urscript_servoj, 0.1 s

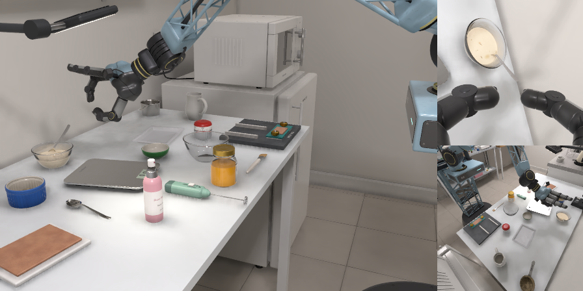R joints -31 57 -40 90 130 31 -81, 1018 116 168, 79 18 -59, 61 -35 71, 24, tips 0 -25 158, 30 122 159, 0 22 160, -30 125 157. Torso joints 482. Camera 264 1147 492, 32 -89 -34, -94 -34 0
servoj([-0.5418, 1.0035, -0.6987, 1.5641, 2.2720, 0.5339, -1.4193])
rq_move(215)
set_thumb([0.000, -0.025, 0.158])
set_index([0.030, 0.122, 0.159])
set_middle([0.000, 0.022, 0.160])
set_ring([-0.030, 0.125, 0.157])
set_torso([0.482])

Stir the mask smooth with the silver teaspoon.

servoj([-0.5590, 1.1000, -0.7967, 1.4958, 2.2549, 0.6052, -1.6492])
set_thumb([0.000, -0.025, 0.157])
set_index([0.030, 0.125, 0.156])
set_middle([0.000, 0.022, 0.159])
set_ring([-0.030, 0.124, 0.157])
